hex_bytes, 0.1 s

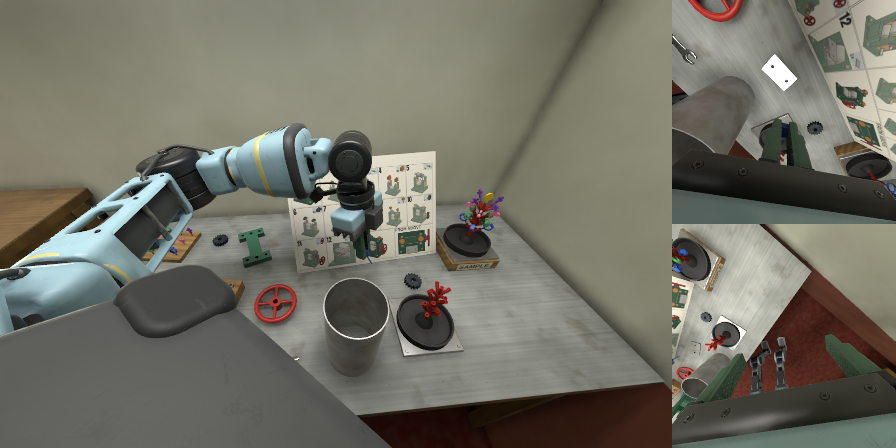R 462 137 113, 0 100 0, 81 0 -59, 110. L 59 363 328, 16 98 -12, 59 0 81, 9. Base. Head 36 41. Camera 523, 0 66 75, 100 0 0

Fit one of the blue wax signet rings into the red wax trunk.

8008008008008008000006F886D87D81B7A9829EF1800800800800800
